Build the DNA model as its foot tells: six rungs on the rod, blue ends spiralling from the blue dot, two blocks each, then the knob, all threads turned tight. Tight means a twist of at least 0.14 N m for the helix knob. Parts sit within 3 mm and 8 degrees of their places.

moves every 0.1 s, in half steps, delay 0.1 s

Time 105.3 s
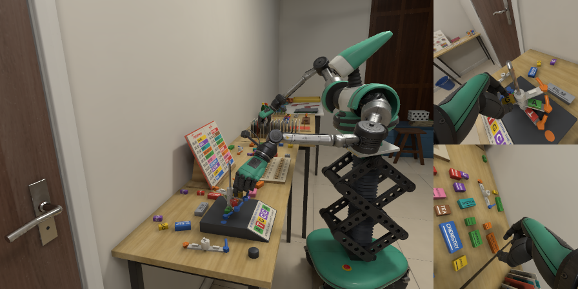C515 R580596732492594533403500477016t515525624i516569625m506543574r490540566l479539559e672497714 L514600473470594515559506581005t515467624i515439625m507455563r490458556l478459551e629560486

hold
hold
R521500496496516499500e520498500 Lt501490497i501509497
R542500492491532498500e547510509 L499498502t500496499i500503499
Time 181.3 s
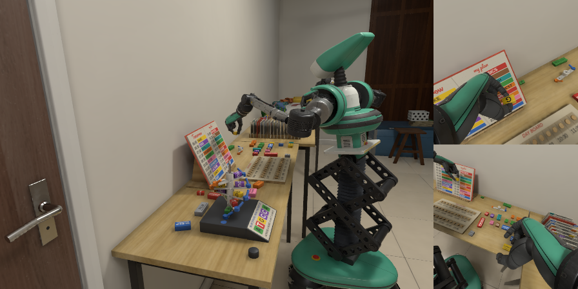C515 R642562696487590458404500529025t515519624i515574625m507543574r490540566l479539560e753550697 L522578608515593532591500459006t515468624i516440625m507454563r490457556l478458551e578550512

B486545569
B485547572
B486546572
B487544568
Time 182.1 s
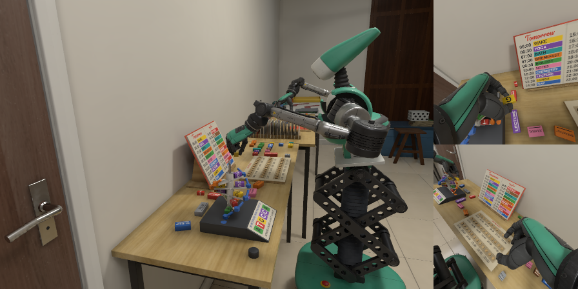C515 R595562642505590457401500490025t515519624i515574625m507543574r490540566l479539560e696550686 L517578514501593536600500497006t515468624i516440625m507454563r490457556l478458551e606550447

B498509514
hold
hold
hold
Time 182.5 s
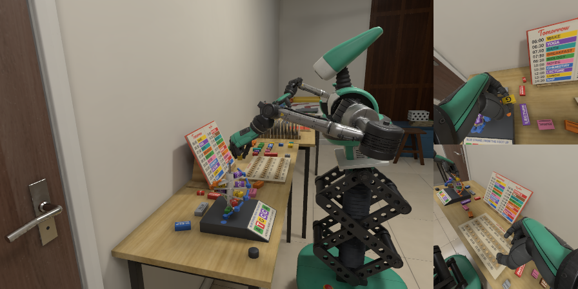C515 R592562636506590457401500486025t515519624i515574625m507543574r490540566l479539560e689550683 L519578506500593536600500501006t515468624i516440625m507454563r490457556l478458551e612550440

hold
Lt502489497
hold
hold
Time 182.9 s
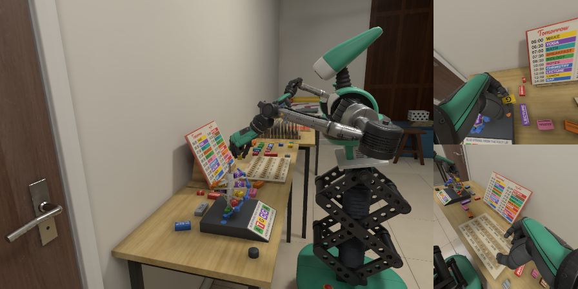C515 R592562636506590457401500486025t515519624i515574625m507543574r490540566l479539560e689550683 L519578506500593536600500501006t515468624i516440625m507454563r490457556l478458551e612550440

hold
hold
R486512517500506500500 L491488483500510500500
R472528536500512500500 L480476461500522500500
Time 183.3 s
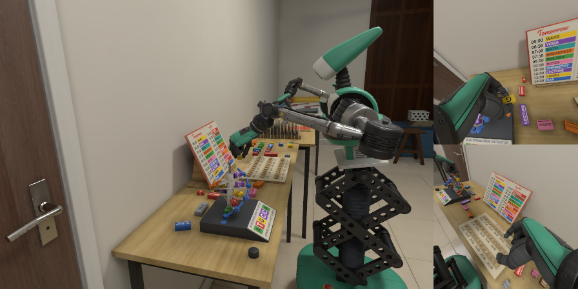C515 R592562637506590457401500487025t515519624i515574625m507543574r490540566l479539560e689550683 L519578506500593536600500500006t516468624i516440625m507454563r490457556l478458551e612550440

R454542555500518500500 L469464442498532499500
R443552570500524500500 L462454429498540499500
R437560577500526500500 L458448421501546498500
R434562581502528501500 L456446417501548498500
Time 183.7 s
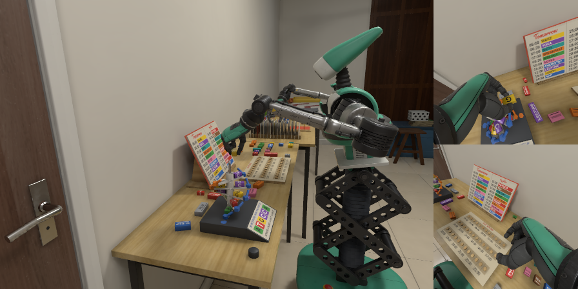C515 R581572650500590456400500501025t515519624i515574625m507543574r490540566l479539560e688548684 L512569493510593535597500474006t516468624i516440625m507454563r490457556l478458551e608548440

R434562581502528501500 L454452416498548499500
R437560580502526501500 L454464416500548500500
R436562582502528501500 L460504428500550500500
R433562582502528501500 L469548442500550500500
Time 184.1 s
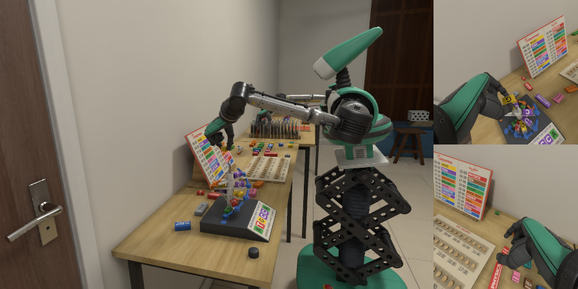C515 R566586667491590457402500521025t515519624i515574625m507543574r490540566l479539560e681545687 L503560474521593530581500441006t516468624i516440625m507454563r490457556l478458551e593540445

R431562581500528500500 L482576465500544500500
R433562579500528500500 L491582488500536500500e457502535
R437560577502528501500e433484508 L500570497497522500500e476504517
R442554574502526501500 L501550498
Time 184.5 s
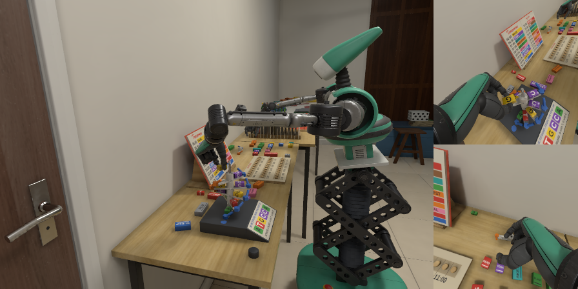C515 R551600685483590459408501540025t515519624i515574625m507543574r490540566l479539560e667542690 L500575468529593522559500420006t516468624i516440625m507454563r490457556l478458551e579537455

R453540560502522501500 L501528498
R466532540502516501500 L501510498500500500500
R480516522
R493504509502504501500
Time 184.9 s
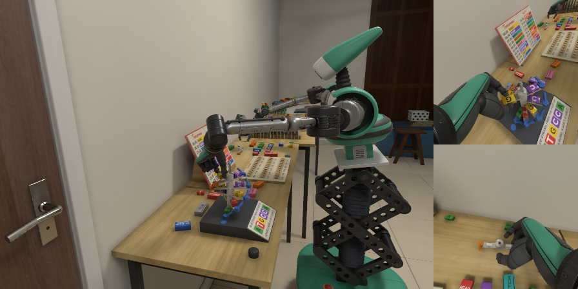C515 R542609696478590462415501552025t515519624i515574625m507543574r490540566l479539560e655540690 L500581468529593521558500419006t516468624i516440625m507454563r490457556l478458551e578538455

hold
hold
hold
hold
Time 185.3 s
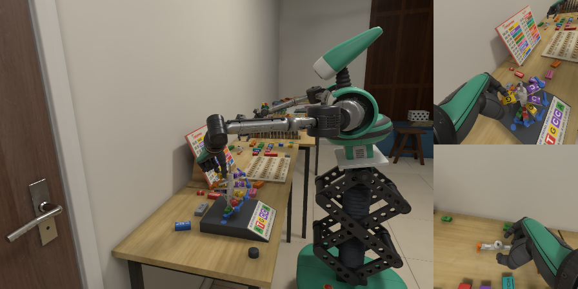C515 R542609697477590463415500553025t515519624i515574625m507543574r490540566l479539560e654540690 L500580468529593521558500419006t516468624i516440625m507454563r490457556l478458551e578538455

L500500503
L501502506502498501500
L501502508502496501500
L500502510
L500502510502498501500
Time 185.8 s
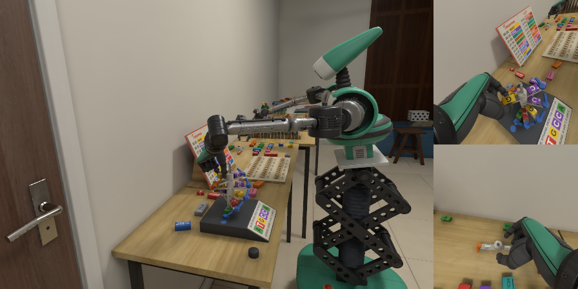C515 R542609697477590463415500553025t515519624i515574625m507543574r490540566l479539560e654540690 L500581469529593522559501420006t516468624i516440625m507454563r490457556l478458551e579538454

L500502510502498501500
L501504508502498501500
L501506506
L502506501
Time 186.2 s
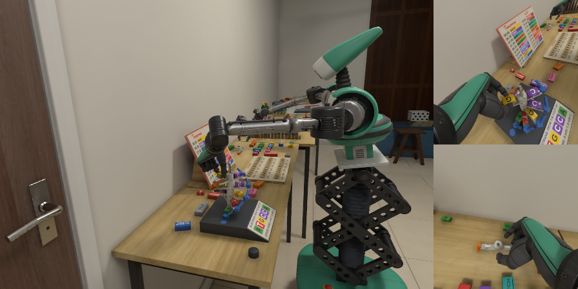C515 R542609697477590463415500553025t515519624i515574625m507543574r490540566l479539560e654540690 L499582471528593523560502420006t516468624i516440625m507454563r490457556l478458551e580539453

L500508500
L500508500
L500506500
L500506500
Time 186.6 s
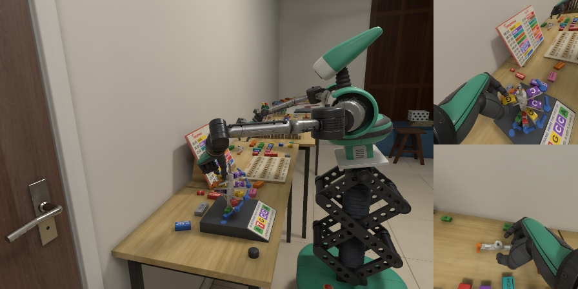C515 R542609697477590463415500553025t515519624i515574625m507543574r490540566l479539560e654540690 L499584472528593523561502420006t516468624i516440625m507454563r490457556l478458551e580539453

L500508500
L500508500
L499508502500504500500
L499506502500508500500
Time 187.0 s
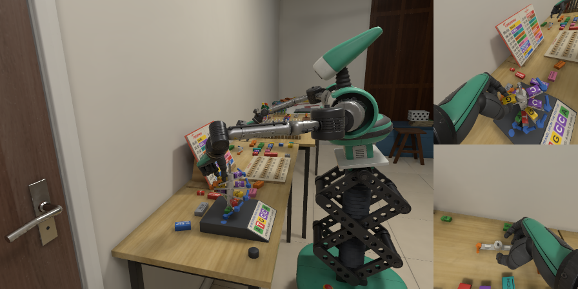C515 R542609697477590463415500553025t515519624i515574625m507543574r490540566l479539560e654540690 L499585472528593523561502420006t516468624i516440625m507454563r490457556l478458551e580540453

L499504502
Lt500489497
hold
hold
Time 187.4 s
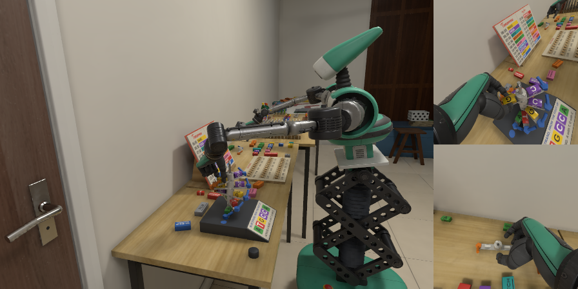C515 R542609697477590463415500553025t515519624i515574625m507543574r490540566l479539560e654540690 L499586472528593522558502418006t516468624i516440625m507454563r490457556l478458551e578540454

R485518496 L500500500t500493498i501507498
R471538495 Lt500498500i500502500
R471552495500498500500 Lt500501500i500499500
R478558496 L500500500t500502500i500499500
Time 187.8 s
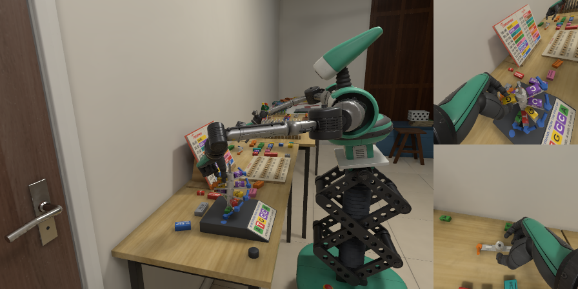C515 R539613696477590463415500553025t515519624i515574625m507543574r490540566l479539560e649541689 L499586472528593522558502418006t516468624i516439625m507454563r490457556l478458551e578540454

R490550497 Lt500502500i500498500
R498536499 L498496499t500502500i500498500
R502518501 L494480495t500505500i500494500m500500502r500501502l500501501
R500506500 L487466490m500502506r500504504l501503503
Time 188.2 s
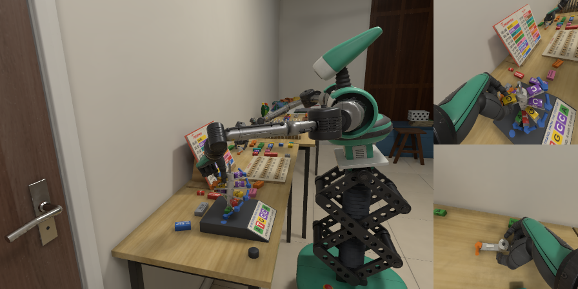C515 R536623695477590463415500552025t515519624i515574625m507543574r490540566l479539560e644545688 L499586472528593522558502418010t516470624i516437626m507454563r490457556l478458551e578540455

L483460486i499496500m500501504r500501505l500501504
L481462488i499498500m500501508r500501503l500501503
L489476494t500501500m500500503r500499504l501501506
Lr500500504
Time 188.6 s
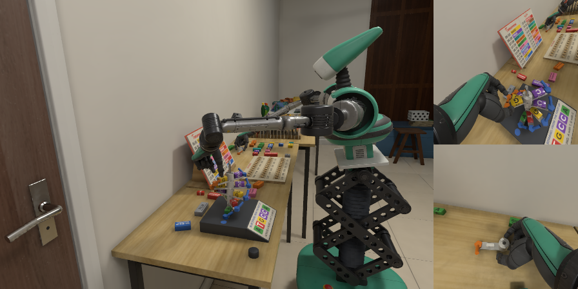C515 R536624695477590463415500552025t515519624i515574625m507543574r490540566l479539560e643546688 L496578469528593522558502418016t515475624i515431626m507456568r490459560l478460554e573537459

L501498498m500500502
L500498500501500498500m500501503r500500502
hold
Lm500500502r500501501
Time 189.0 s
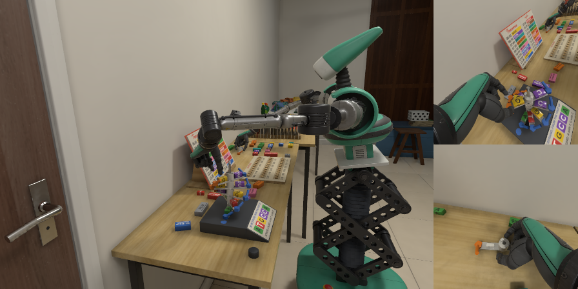C515 R536624695477590463415500552025t515519624i515574625m507543574r490540566l479539560e643546688 L495577469528593523558502418017t515475624i515431626m507457572r490459565l479461559e572537460

Rt500502500i500498500 L505500497r500501501
R502500501t500505500i500496500 L527498488499496502500
R502502501 L554496479497490500500
Rt500504500i500496500 L587496467497486500500
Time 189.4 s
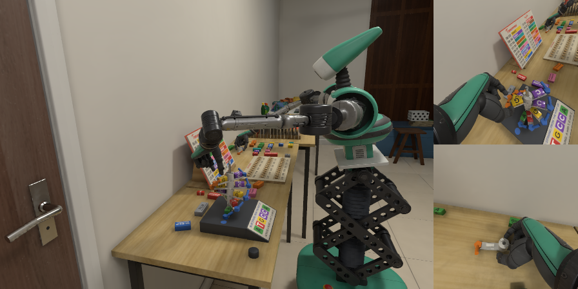C515 R536625696477590463415500552022t515521624i515572625m507543574r490540566l479539560e643546688 L497577468528593522559502419016t515475624i515431626m507457574r490460566l479461559e575537457

Rt500503500i500496500 L608496460499482502500
Rt500503500 L616496459500480500500e631550443
R500500500t500503500i500496500e496494499 L611496460498482499500e620556464
Rt500503500i500496500 L589498468498486499500
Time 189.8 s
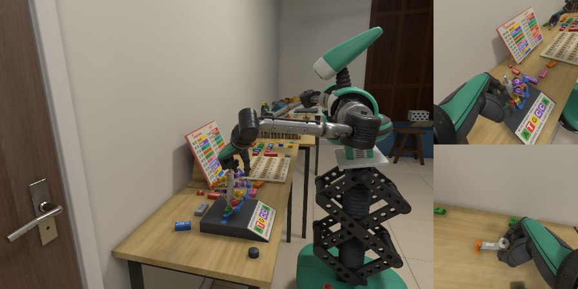C515 R536625695477590463415500552015t515526624i515568625m507543574r490540566l479539560e643546688 L519577461525594525568501427017t515475624i515431626m507457574r490460566l479461559e602545442

R497494500t500503500i500496500 L563498478501490498500
R501478496t500503500i500496500 L533502488
R500452484t499500500i500499500 L511500496500498497500
R500442454500498500500t500505499i500495499m500500499r500500499l500500499e526482505
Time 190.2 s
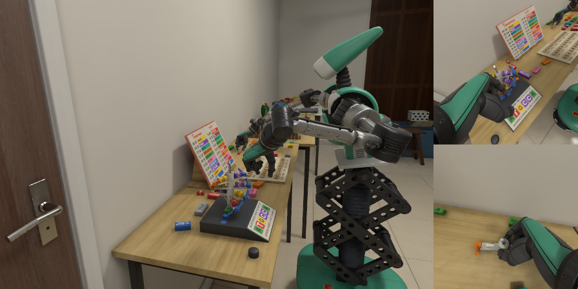C515 R536623695477590463415500552011t515528624i515565626m507543574r490540566l479539560e644544688 L533577456523594527574501433017t515475624i515431626m507457574r490460566l479461559e617552439

R502444420500494500500t501509497i501491497m500500497r500500497l500500497e525482504
R502448400500492500500t501511497i501490497l501500497
R502454390500490500500t501511497i502489497m500500497r500500497
R502460387498490499500m500500497r500500497l501501497
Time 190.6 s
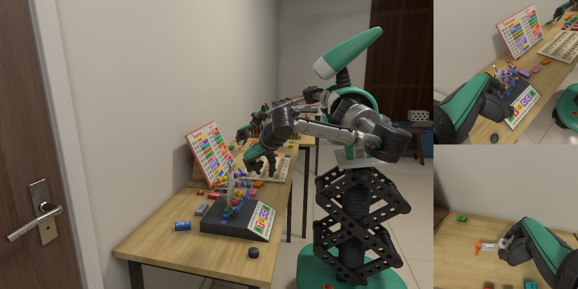C515 R536610680478590462413500549010t515529624i515563625m507544571r490540563l479539557e648540689 L533577456524593526574500433017t515475624i515431626m507457574r490460566l479461559e617552439

R502460387498490499500m500500497
R502460387500490500500m500500497r500500497l500500498
R502462387500490500500m500500497r500500497l500500498e478482496
R502460387498490499500e466476491
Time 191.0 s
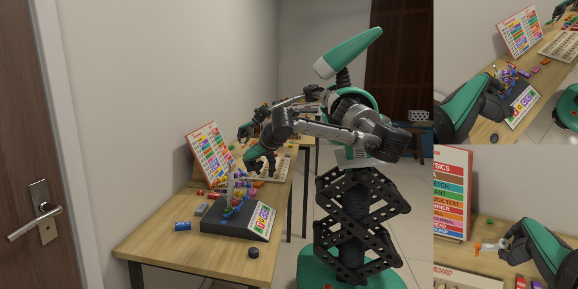C515 R537602655481590461410500543009t515529624i516563625m507544568r490540560l479540555e647537689 L533577456524593526574500433017t515475624i515431626m507457574r490460566l479461559e617552439

R502460387498490499500m500500497r500501498l500501498
R503462393500490500500
R503466403500492500500
R501474424497494500500m500501498r499501499l500501499
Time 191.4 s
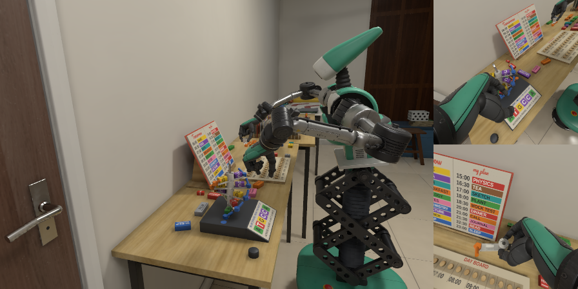C515 R538593631484590460407500537009t515529624i516563625m507544564r491541558l479540552e639533687 L533577456524593526574500433017t515475624i515431626m507457574r490460566l479461559e617552439

R501482447497494500500
R501490473
Rt502511498r500501499l500501499
hold
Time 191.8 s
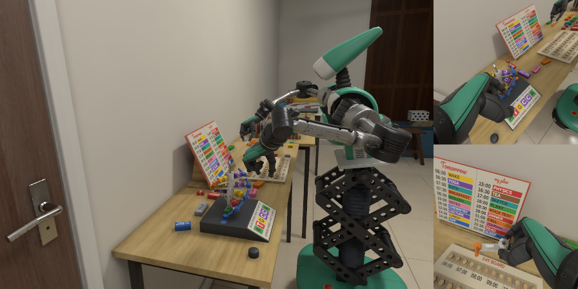C515 R538589619485590459406500533010t515529624i516563625m507545562r490542557l478541551e634531684 L533577456524593526574500433017t515475624i515431626m507457574r490460566l479461559e617552439

hold
hold
B499503499
B498507496
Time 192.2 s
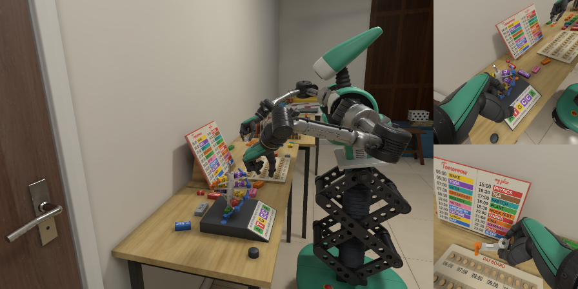C515 R538589619485590458406500533010t516529624i516563625m507545562r490542556l478542551e634531684 L533577456524593526574500433017t515475624i515431626m507457574r490460566l479461559e617552439

B497512492
B496516490
B495521487
B494526484
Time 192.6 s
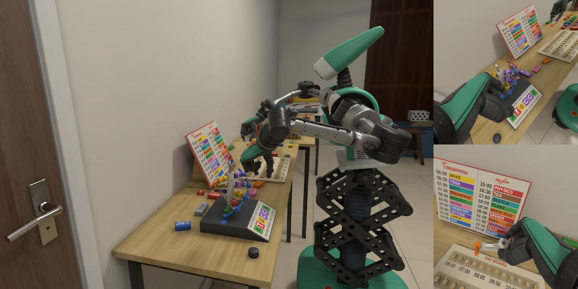C515 R539589617485590458406500535010t516529624i516563625m507545562r490542556l478542551e636531680 L531577454525593526573500431017t515475624i515431626m507457574r490460566l479461559e614552435

B493530481
B492533480
B491537477
B490541475
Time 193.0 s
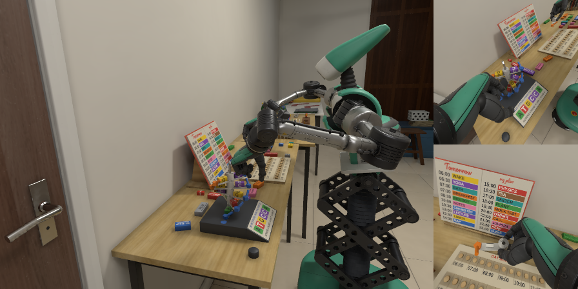C515 R541589610482590459408500540010t516529624i516563625m507545562r490542556l478542551e641531668 L524577448526593524569500427017t515475624i515431626m507457574r490460566l479461559e606552425

B489544473
B489546472
B489548470
B489550469
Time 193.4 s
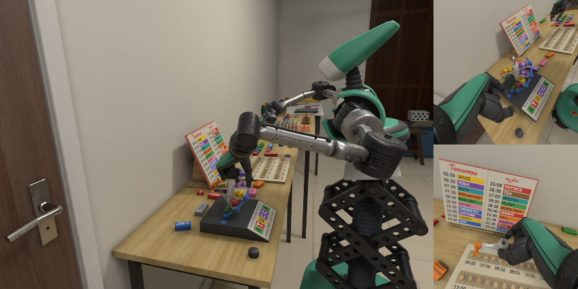C515 R544589599479590461412500547010t516529624i516563625m507545562r490542556l478542551e648531649 L513577439528593522563500422017t515475624i515431626m507457574r490460566l479461559e594552410

B488551468
B488552468
B488553468
B488553468
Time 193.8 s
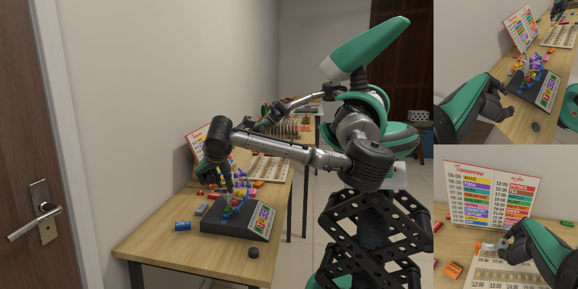C515 R545589587475590463417500556010t516529624i516563625m507545562r490542556l478542551e654531627 L500577431530593519555500416017t515475624i515431626m507457574r490460566l479461559e577552394

B488552468
R500500500 B488551469
B488549470
B489547470
